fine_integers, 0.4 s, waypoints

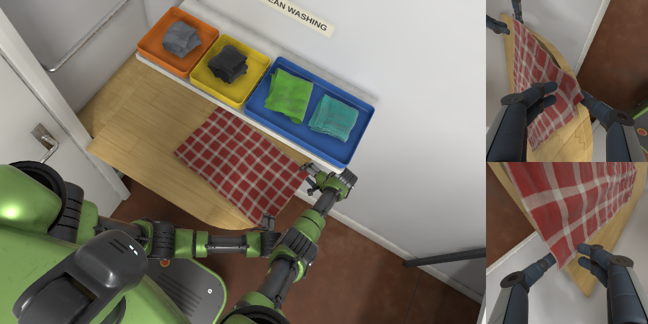R 708 -216 21, 28 65 -71, 28 65 70, 29, tips 0 -23 146, 12 23 147, -12 24 147. L 445 -176 21, 67 22 -71, -67 -22 -70, 29, tips 0 23 145, 12 -23 147, -12 -23 147. Base. Camera 115 -107 1284, 36 9 -93, 51 -85 11
70770,-21622,2100,5631,27115,11171,2946,0,-2284,14572,1151,2331,14697,-1152,2414,14681,44532,-17643,2129,-19818,14294,-5869,2856,0,2273,14515,1152,-2259,14675,-1151,-2327,14658,0,0,0

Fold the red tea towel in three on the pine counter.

70601,-21997,1697,5628,27120,11173,1557,0,-1578,14556,1152,1448,14682,-1151,1646,14662,44110,-17832,1725,-19818,14296,-5868,1643,0,1757,14509,1151,-1619,14671,-1152,-1685,14654,-4,2,0
